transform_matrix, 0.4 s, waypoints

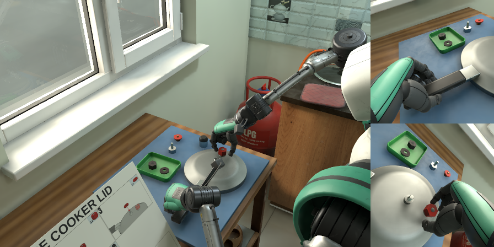R 518 -98 69, -1 -2 -100, 99 17 -1, 23, tips 15 21 125, 15 74 125, 6 43 74, -10 40 66, -21 39 59. L 477 146 45, 9 -40 -91, -99 -13 -4, 26, tips 15 -25 124, 20 -66 126, 4 -66 125, -13 -65 121, -28 -64 109. Base. Camera -2 690 819, 54 -62 -56, -76 -64 -3
right matrix: -0.167 0.986 -0.009 0.518 0.986 0.167 -0.015 -0.098 -0.014 -0.012 -1.000 0.069; gripper: 0.023; thumb: 0.015 0.021 0.125; index: 0.015 0.074 0.125; middle: 0.006 0.043 0.074; ring: -0.010 0.040 0.066; little: -0.021 0.039 0.059
left matrix: 0.099 -0.991 0.087 0.477 -0.907 -0.126 -0.402 0.146 0.410 -0.039 -0.911 0.045; gripper: 0.026; thumb: 0.015 -0.025 0.124; index: 0.020 -0.066 0.126; middle: 0.004 -0.066 0.125; ring: -0.013 -0.065 0.121; little: -0.028 -0.064 0.109
base: 0.000 0.000 0.000

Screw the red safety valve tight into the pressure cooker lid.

right matrix: -0.707 0.707 -0.005 0.519 0.707 0.707 -0.011 -0.099 -0.004 -0.012 -1.000 0.069; gripper: 0.022; thumb: 0.014 0.021 0.125; index: 0.015 0.073 0.125; ring: -0.010 0.040 0.065
left matrix: 0.097 -0.992 0.086 0.477 -0.907 -0.123 -0.403 0.145 0.410 -0.039 -0.911 0.044; gripper: 0.011; thumb: 0.014 -0.056 0.113; index: 0.020 -0.049 0.120; middle: 0.005 -0.057 0.122; ring: -0.012 -0.063 0.120; little: -0.027 -0.062 0.109
